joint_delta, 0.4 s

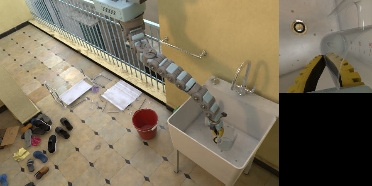R joints 23 25 -13 -3 -8 -15 -85, 846 -31 803, 32 1 -95, 95 2 32, 2. Torso joints 312. Base. Camera 1188 -860 2145, -56 42 -71, 70 70 -15

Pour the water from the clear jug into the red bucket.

R494495505506498498495498 T548
